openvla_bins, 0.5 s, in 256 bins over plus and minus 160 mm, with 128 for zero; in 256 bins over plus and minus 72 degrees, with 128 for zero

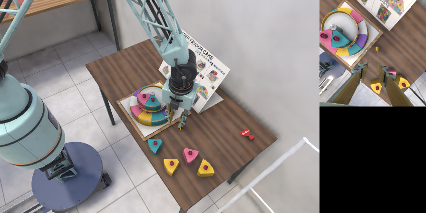R 73 65 955, -2 58 81, 92 33 -22, 38. Base. Camera 971, 0 -60 -80

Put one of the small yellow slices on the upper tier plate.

189 209 101 128 148 156 55 128 128 128
